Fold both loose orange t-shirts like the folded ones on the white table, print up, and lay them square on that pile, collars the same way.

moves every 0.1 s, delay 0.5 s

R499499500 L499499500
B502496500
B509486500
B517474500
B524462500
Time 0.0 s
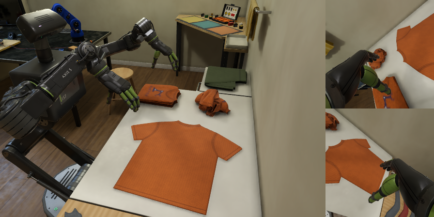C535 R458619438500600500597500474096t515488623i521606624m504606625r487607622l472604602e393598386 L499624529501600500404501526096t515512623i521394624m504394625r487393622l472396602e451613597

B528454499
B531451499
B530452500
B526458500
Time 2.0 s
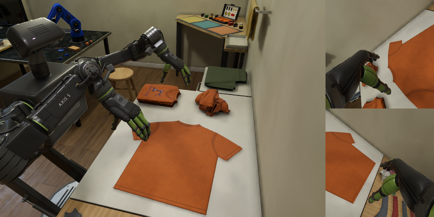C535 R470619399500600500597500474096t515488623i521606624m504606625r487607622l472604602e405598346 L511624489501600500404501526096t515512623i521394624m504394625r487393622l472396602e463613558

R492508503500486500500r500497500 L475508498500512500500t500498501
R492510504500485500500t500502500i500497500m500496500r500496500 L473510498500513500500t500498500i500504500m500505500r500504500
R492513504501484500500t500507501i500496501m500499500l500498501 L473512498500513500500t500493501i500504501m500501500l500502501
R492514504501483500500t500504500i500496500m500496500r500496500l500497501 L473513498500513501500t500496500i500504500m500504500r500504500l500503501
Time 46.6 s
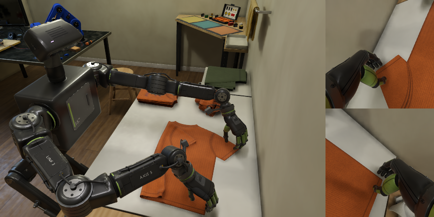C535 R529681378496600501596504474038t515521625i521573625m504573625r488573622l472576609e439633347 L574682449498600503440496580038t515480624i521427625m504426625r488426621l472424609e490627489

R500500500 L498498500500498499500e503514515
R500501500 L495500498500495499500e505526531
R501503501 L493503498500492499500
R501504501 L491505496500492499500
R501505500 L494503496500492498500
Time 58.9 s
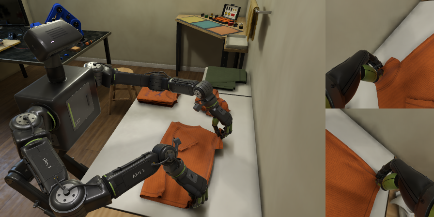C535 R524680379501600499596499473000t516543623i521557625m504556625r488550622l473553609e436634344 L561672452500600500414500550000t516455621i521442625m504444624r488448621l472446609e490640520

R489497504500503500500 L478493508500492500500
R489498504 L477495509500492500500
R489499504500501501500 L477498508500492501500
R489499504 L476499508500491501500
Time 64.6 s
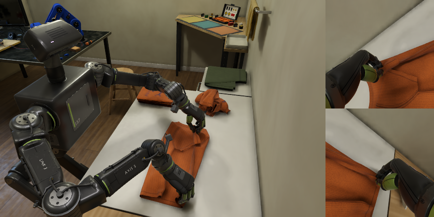C535 R513680384497600501594503465000t516543623i521557625m504553624r488550622l473553609e432634341 L532674462500600500401500514000t516455621i521442625m504444624r488448621l472446609e484648535

R496502501500500502500 L492507503501497502500
R497501501500500501500 L496503502
hold
hold
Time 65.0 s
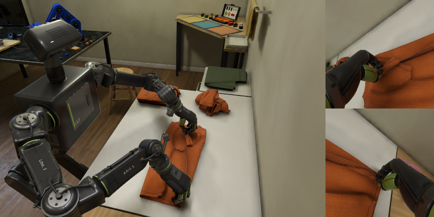C535 R509682385494600503594507465000t516543623i521557625m504553624r488550622l473553609e432634340 L524680465494600500400494504000t516455621i521442625m504444624r488448621l472446609e482650538

L499499500
Ri500488496 Lt501489496m500503499l500499500
Rt501506497i500495498m500504501r499506500l499505501 Lt500498499i500504498m500497500r499494501l499494501
R500498500t500489501i500508500m500513502r500515501l498515501 Lt500514502i500491500m500487501r500488501l499484501
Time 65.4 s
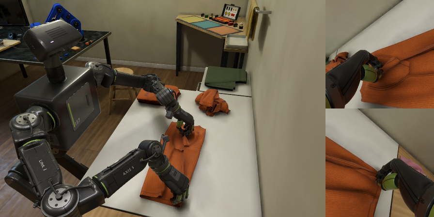C535 R508683385492600503593509465000t516543623i521557625m504553624r488550622l473553609e432635340 L522682466492600501400492500000t516455621i521442625m504444624r488448621l472446609e481652538

Rt499478502i500516500m500518502r500519500l500517500 Lt499526503i500483500m500482501r500477500l500479500
Rt499475502i500518500m500516501r501518499l500513499 Lt499527503i500481501m500484501l501485500
Rt499484501i500511500l501508499 Lt499516501i500489500r500488499l501491499
Rt500494500l500508499 Lt500506500m500496500l501495499
Rr500502500
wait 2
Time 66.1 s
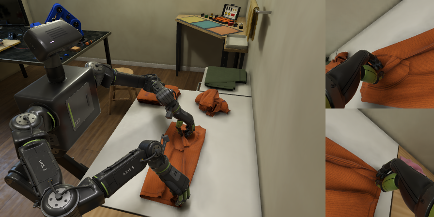C535 R508683385492600503593509465015t516534624i521563625m504565625r487564623l471565610e432635340 L522683466492600501400492500018t516467623i521435625m504433625r487435622l471432610e481652538

hold
L499498500
hold
R499498500 L500497500
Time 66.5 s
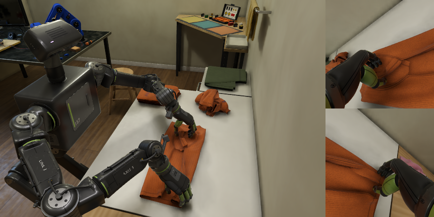C535 R508683385492600503593509465040t515519625i521574625m504574626r488574621l472576609e432635340 L522683466492600501400492500044t515483624i521424625m504424626r487424621l473422609e481652538

R500497500
L500497500
R500498500 L500497500
R501498500501500502500 L501497500500499502500
R501497500501500504500 L501498499500498504500
R501497501502500505500 L501497498499498505500
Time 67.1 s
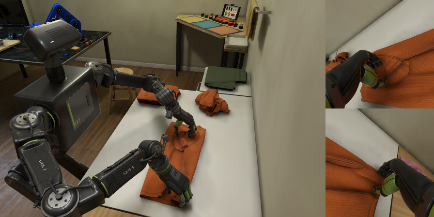C535 R508683385492600503593509465040t515519625i521574625m504574626r488575621l472577609e432635340 L522682466492600501400492500044t515483624i521424625m504424625r487424621l473421609e481652538

R501498501502500504500 L501497497499498505500
R501498501501500504500 L501497496500498505500
R501498500501500504500 L501498496500498504500
R502497500501500503500 L501498497500499503500
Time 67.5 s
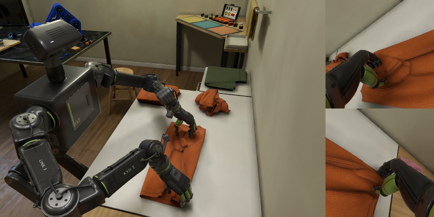C535 R509683385491600504593510465040t515519625i521574625m504574626r488575621l472577609e432635341 L522681466490600501400490500044t515483624i521424625m504424625r487424621l473421609e481651537

R501498501501500502500 L500499499500499502500
hold
L499499500
L499498500500500500500
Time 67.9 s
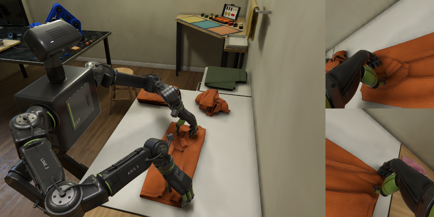C535 R509682385484599506592517466040t515519625i521574625m504574626r488575621l472577609e434634342 L523681465483599500402483497044t515483624i521424625m504424625r487424621l473421609e483651534

hold
hold
R498499500 L498500500
R496499501 L496500500
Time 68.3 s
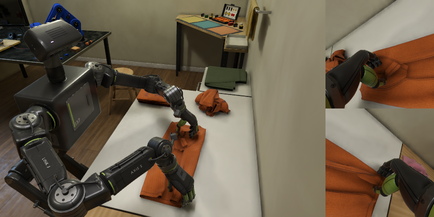C535 R510682386481598508592521466040t515519625i521574625m504574626r488575621l472577609e435633343 L523681464480598499402480495044t515483624i521424625m504424625r487424621l473421609e483651533

R494499502 L493500500
R492500502 L491500500
R491500502 L489501500
R491500502 L488501500
R490499503 L487500499
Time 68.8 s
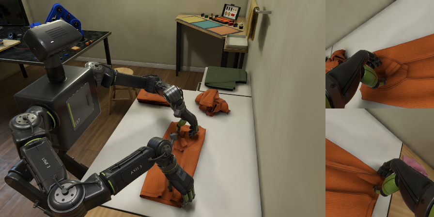C535 R510682386481598508592521466040t515519625i521574625m504574626r488575621l472577609e435633343 L523681464479598499402479495044t515483624i521424625m504424625r487424621l473421609e483651533

R490499503 L486499499
R490499503 L485499499500500499500e501494503
R490499503 L484499499e502490505
R489500504 L484499499e501493504
